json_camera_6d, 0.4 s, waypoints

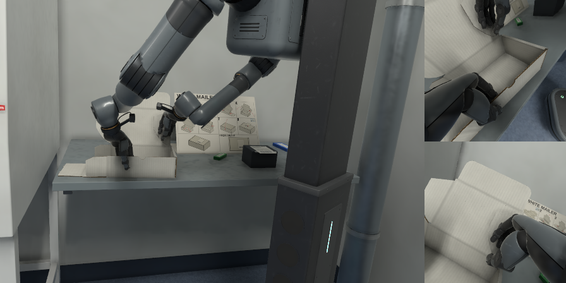R -194 -29 1364, -38 82 42, -18 -51 84, 23, tips 16 26 124, 25 68 125, 6 63 123, -14 68 121. L -301 86 1224, 14 99 -4, -6 -3 -100, 0, tips 19 -40 122, 24 -56 123, 6 -54 122, -13 -51 119. Base. Camera 1224, 8 -97 -22
{"right": {"position": [-0.194, -0.029, 1.364], "rotation": [-0.906, -0.248, -0.343, -0.180, -0.509, 0.842], "gripper": 0.023, "thumb": [0.016, 0.026, 0.124], "index": [0.025, 0.068, 0.125], "middle": [0.006, 0.063, 0.123], "ring": [-0.014, 0.068, 0.121]}, "left": {"position": [-0.301, 0.086, 1.224], "rotation": [0.988, -0.140, -0.059, -0.064, -0.027, -0.998], "gripper": 0.000, "thumb": [0.019, -0.040, 0.122], "index": [0.024, -0.056, 0.123], "middle": [0.006, -0.054, 0.122], "ring": [-0.013, -0.051, 0.119]}, "base": [0.000, 0.000, 0.000]}

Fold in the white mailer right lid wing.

{"right": {"position": [-0.175, -0.019, 1.324], "rotation": [-0.891, -0.232, -0.391, -0.257, -0.453, 0.854], "gripper": 0.027, "thumb": [0.016, 0.026, 0.124], "index": [0.025, 0.068, 0.125], "middle": [0.006, 0.072, 0.126], "ring": [-0.014, 0.068, 0.121]}, "left": {"position": [-0.301, 0.097, 1.220], "rotation": [0.988, -0.142, -0.063, -0.070, -0.043, -0.997], "gripper": 0.000, "thumb": [0.020, -0.064, 0.110], "index": [0.023, -0.043, 0.118], "middle": [0.006, -0.051, 0.121], "ring": [-0.013, -0.050, 0.119]}, "base": [0.000, 0.000, 0.000]}
